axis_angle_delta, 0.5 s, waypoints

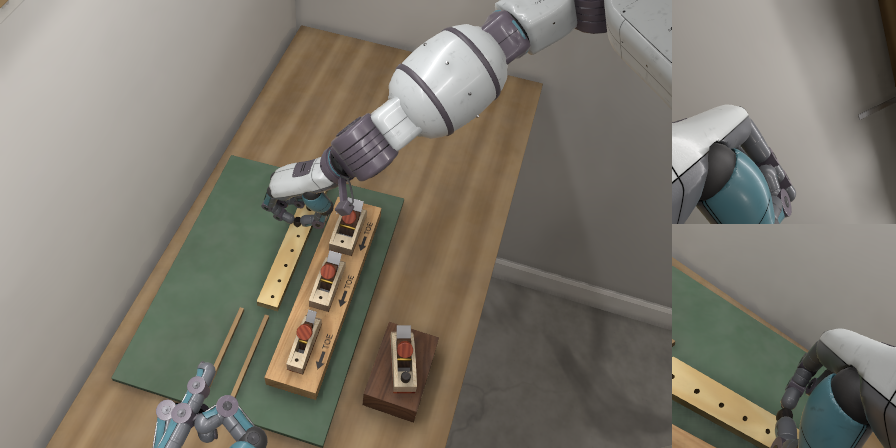R 718 -232 81, -1 0 -100, 100 7 -1, 3, tips 24 41 133, 28 72 135, 9 56 79. L 603 221 432, 34 -93 17, -94 -34 -1, 0, tips 29 -54 100, 26 -60 154, 8 -54 93. Base. Camera 369 444 1130, 22 -54 -81, -92 -38 1

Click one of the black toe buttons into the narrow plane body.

right position: -3.3 7.8 5.9; rotation: -0.01 -0.28 0.96 0.5; gripper: 0.0; thumb: 0.1 0.4 -0.1; index: 0.1 -0.5 -0.2; middle: 0.0 0.0 0.0
left position: 0.0 0.0 0.1; thumb: 0.0 0.0 0.0; index: 0.0 0.0 0.0; middle: 0.0 0.0 0.0
base: 0.0 0.0 0.0
